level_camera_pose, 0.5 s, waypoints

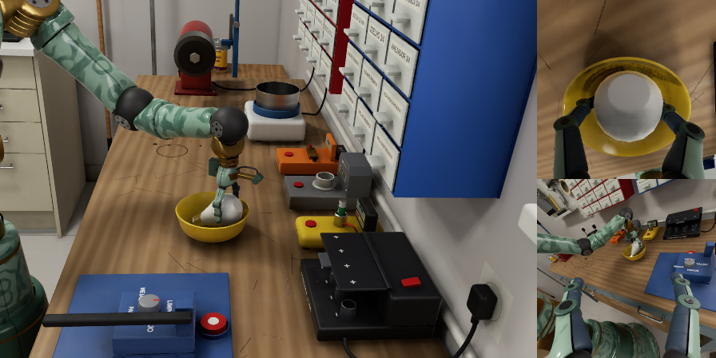R -386 315 643, 72 28 63, 55 32 -77, 83, tips 0 -50 96, 0 49 97. L -48 526 894, 0 100 0, -39 0 -92, 51, tips 0 33 96, 0 -29 97. Camera 585, 3 45 89, 100 -6 0
R404579411572528563555532423083t500500500i500500500 L488631474500600500461500408051t500500500i500500500

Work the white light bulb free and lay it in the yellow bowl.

L488632473500600500460500408038t500498500i500503499
